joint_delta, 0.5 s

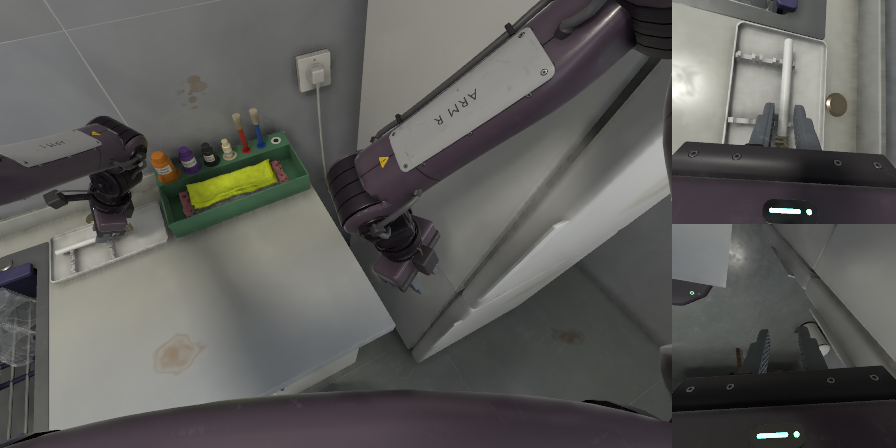R joints 121 2 -139 116 -64 20 -41, 362 -171 128, -8 -47 -88, 75 -61 26, 32. L joints 85 34 -127 49 -73 -11 50, 546 515 41, -8 59 -80, 89 40 21, 22. Torso joints 760. Base. Camera 128 -1 659, 56 -3 -83, -5 -100 0

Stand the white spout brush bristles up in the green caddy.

L483496498477517505489500 B500500500
